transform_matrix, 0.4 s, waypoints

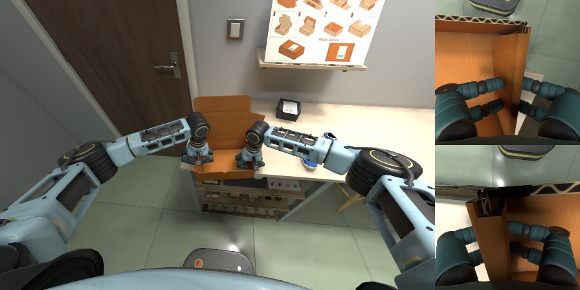R 501 -101 -6, 0 1 -100, -10 99 0, 3, tips 19 -14 107, 19 6 107, -19 8 107, -19 -11 108. L 478 127 33, -1 11 -99, -19 98 10, 13, tips 18 18 107, 19 -12 103, -19 -13 103, -19 16 103. Base. Camera 125 7 575, 65 6 -76, 9 -100 0
right matrix: -0.995 -0.101 0.004 0.501 -0.101 0.995 0.005 -0.101 -0.005 0.005 -1.000 -0.006; gripper: 0.003; thumb: 0.019 -0.014 0.107; index: 0.019 0.006 0.107; middle: -0.019 0.008 0.107; ring: -0.019 -0.011 0.108
left matrix: -0.982 -0.187 -0.006 0.478 -0.186 0.977 0.105 0.127 -0.014 0.104 -0.994 0.033; gripper: 0.013; thumb: 0.018 0.018 0.107; index: 0.019 -0.012 0.103; middle: -0.019 -0.013 0.103; ring: -0.019 0.016 0.103
base: 0.000 0.000 0.000

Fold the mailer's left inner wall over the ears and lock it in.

right matrix: -0.994 -0.106 0.000 0.501 -0.106 0.994 0.003 -0.101 0.000 0.003 -1.000 -0.012; gripper: 0.000; thumb: 0.018 -0.007 0.102; index: 0.019 -0.005 0.097; middle: -0.019 -0.003 0.097; ring: -0.019 0.003 0.096
left matrix: -0.983 -0.183 -0.027 0.478 -0.185 0.974 0.135 0.127 0.002 0.137 -0.991 0.005; gripper: 0.019; thumb: 0.018 0.019 0.108; index: 0.019 -0.016 0.108; middle: -0.019 -0.016 0.108; ring: -0.019 0.018 0.108
base: 0.000 -0.001 -0.001
